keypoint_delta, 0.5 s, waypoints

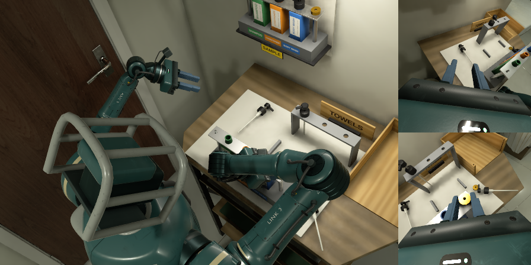R 23 1020 569, 71 67 21, 27 0 -96, 27. L -212 973 910, 82 58 2, 3 -1 -100, 36. Base. Camera 1203, -16 80 58, 98 20 0

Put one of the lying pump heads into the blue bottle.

R499498500497499510503499488 L500500500 B500500500
